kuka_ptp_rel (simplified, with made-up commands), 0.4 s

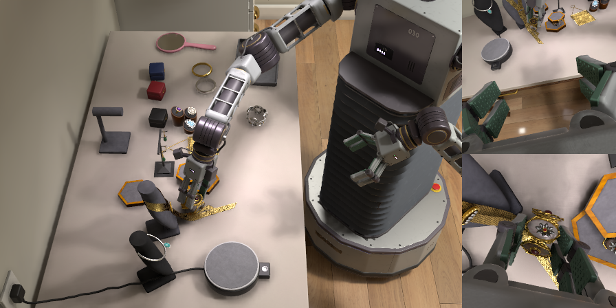R joints 68 15 -56 54 -135 82 -72, 811 -155 54, 34 -2 -94, -92 -20 -33, 47. L joints 12 34 -2 141 -124 86 3, 495 157 210, 59 -54 -60, -66 -75 3, 106. Torso joints 248. Camera 1389 686 1432, -42 -49 -76, -73 68 -2

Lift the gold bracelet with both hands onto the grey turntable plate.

R: PTP_REL {A1 -6.30, A2 6.42, A3 -1.10, A4 17.95, A5 -5.40, A6 -6.55, A7 5.06}
R: GRIP(38.4)
L: PTP_REL {A1 9.61, A2 -3.26, A3 -10.23, A4 -6.56, A5 -10.08, A6 6.20, A7 14.28}
L: GRIP(100.9)
SET_torso({t1 1.2})
